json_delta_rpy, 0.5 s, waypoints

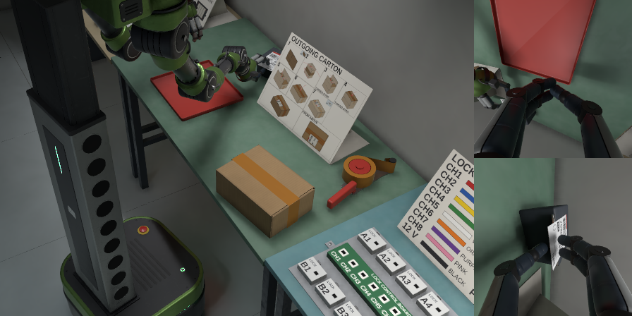R 744 62 78, 92 15 -36, 35 6 93, 16, tips 0 -17 146, 12 16 147, -12 16 147. L 597 301 158, 6 -34 -94, 13 94 -33, 0, tips 0 4 144, 12 -4 146, -12 -6 146. Base. Camera -691 -1372 1513, 49 54 -69, 75 -66 1

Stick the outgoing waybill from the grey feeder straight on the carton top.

{"right": {"position": {"x": -0.1, "y": 0.2, "z": 0.0}, "rotation": {"roll": 0.1, "pitch": 0.1, "yaw": -0.2}, "grip": 0.00, "thumb": {"thumb_x": 0.0, "thumb_y": 9.6, "thumb_z": 0.0}, "index": {"index_x": 0.0, "index_y": -11.2, "index_z": 0.1}, "middle": {"middle_x": 0.0, "middle_y": -11.3, "middle_z": 0.2}}, "left": {"position": {"x": 0.2, "y": 0.5, "z": 0.4}, "rotation": {"roll": 0.3, "pitch": 0.3, "yaw": -0.5}, "thumb": {"thumb_x": 0.0, "thumb_y": -1.3, "thumb_z": -0.2}, "index": {"index_x": 0.0, "index_y": 1.7, "index_z": -0.2}, "middle": {"middle_x": 0.0, "middle_y": -0.2, "middle_z": 0.0}}, "base": {"forward": 0.0, "left": 0.7, "turn_left": 0.0}}
